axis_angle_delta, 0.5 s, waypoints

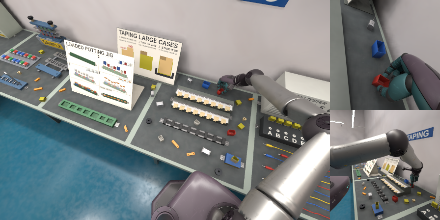R 644 331 31, 0 0 -100, 32 95 0, 9, tips 15 29 124, 15 64 126, 6 43 75, -10 40 67, -21 39 60. Base. Head 43 59. Camera -7 201 739, 38 35 -86, 68 -73 0

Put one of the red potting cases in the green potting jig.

position: -0.1 0.0 2.3; gripper: 0.0; thumb: 0.1 0.5 -0.1; index: 0.1 -0.6 -0.1; middle: 0.0 0.0 -0.5; ring: 0.0 0.0 -0.5; little: 0.0 0.1 -0.4
